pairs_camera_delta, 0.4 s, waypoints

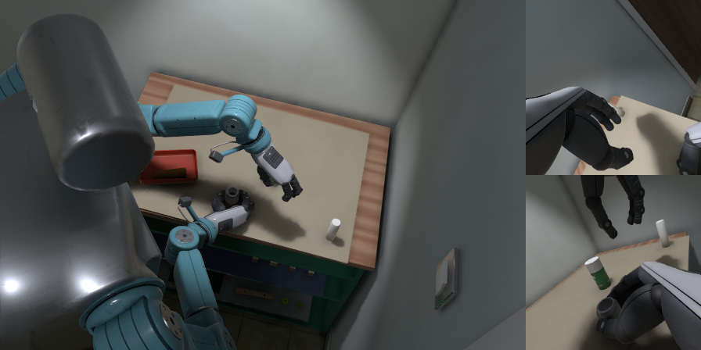R -76 49 1371, -2 -53 85, 99 8 7, 27, tips 15 26 124, 20 67 125, 5 69 125. L 34 31 1277, 5 47 88, -81 -50 31, 39, tips 15 -19 125, 24 -74 125, 6 -74 125. Base. Camera 1201, 10 -55 -83

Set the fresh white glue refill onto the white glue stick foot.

R: position x=+0 y=+0 z=+0 rotation rx=+0.1 ry=-0.1 rz=+0.0 grip=-15 thumb thumb_x=+2 thumb_y=+32 thumb_z=-12 index index_x=+0 index_y=-22 index_z=-8 middle middle_x=+0 middle_y=-12 middle_z=-4 | L: position x=+102 y=+37 z=-21 rotation rx=-3.2 ry=-11.1 rz=-8.3 grip=+1 thumb thumb_x=+0 thumb_y=+0 thumb_z=+0 index index_x=+0 index_y=+0 index_z=+0 middle middle_x=+0 middle_y=+0 middle_z=+0 | base forward=+0 left=+0 turn_left=+0.0
